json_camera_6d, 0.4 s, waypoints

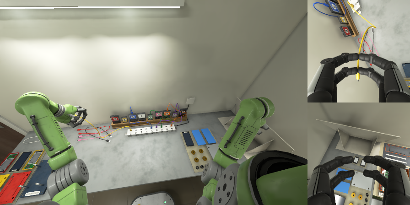R 532 116 567, 59 38 72, 40 63 -66, 20, tips 19 -18 131, 18 18 131, -18 18 130, -18 -18 131. L -434 95 619, 6 36 93, -36 88 -32, 0, tips 19 6 131, 18 -6 131, -18 -9 130, -18 6 130. Base. Camera 809, 0 -72 -69
{"right": {"position": [0.532, 0.116, 0.567], "rotation": [0.701, -0.678, -0.221, 0.403, 0.632, -0.662], "gripper": 0.020, "thumb": [0.019, -0.018, 0.131], "index": [0.018, 0.018, 0.131], "middle": [-0.018, 0.018, 0.130], "ring": [-0.018, -0.018, 0.131]}, "left": {"position": [-0.434, 0.095, 0.619], "rotation": [0.929, 0.321, -0.183, -0.365, 0.876, -0.316], "gripper": 0.000, "thumb": [0.019, 0.006, 0.131], "index": [0.018, -0.006, 0.131], "middle": [-0.018, -0.009, 0.130], "ring": [-0.018, 0.006, 0.130]}, "base": [0.000, 0.000, 0.000]}

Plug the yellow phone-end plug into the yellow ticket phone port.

{"right": {"position": [0.532, 0.116, 0.568], "rotation": [0.701, -0.678, -0.220, 0.403, 0.631, -0.663], "gripper": 0.020, "thumb": [0.019, -0.018, 0.131], "index": [0.018, 0.019, 0.130], "middle": [-0.018, 0.017, 0.130], "ring": [-0.018, -0.017, 0.130]}, "left": {"position": [-0.434, 0.087, 0.613], "rotation": [0.931, 0.318, -0.182, -0.360, 0.884, -0.298], "gripper": 0.000, "thumb": [0.019, -0.007, 0.122], "index": [0.018, 0.014, 0.117], "middle": [-0.018, 0.008, 0.119], "ring": [-0.018, -0.012, 0.118]}, "base": [0.000, 0.000, 0.000]}
